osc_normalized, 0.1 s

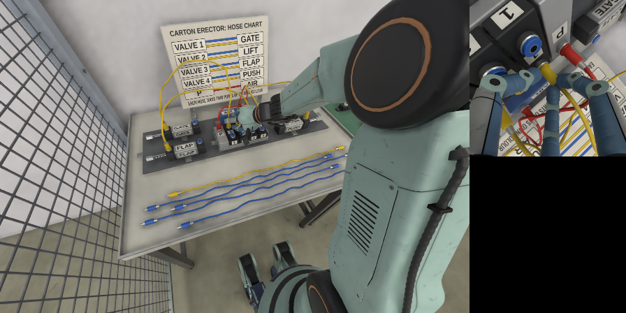R 552 45 87, 63 44 -64, 51 39 77, 19, tips 0 -17 147, 9 16 147, -10 14 146. Base. Head -17 53. Camera 49 188 553, 58 -18 -80, -29 -96 0

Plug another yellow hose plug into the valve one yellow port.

[0.010, 0.011, 0.051, 0.000, 0.000, 0.000, 1.00, 0.000, 0.000, 0.000, 0.000, 0.000, 0.000, 0.000, 0.000, 0.000, 0.000, 0.000, 0.000, 0.000, 0.000]
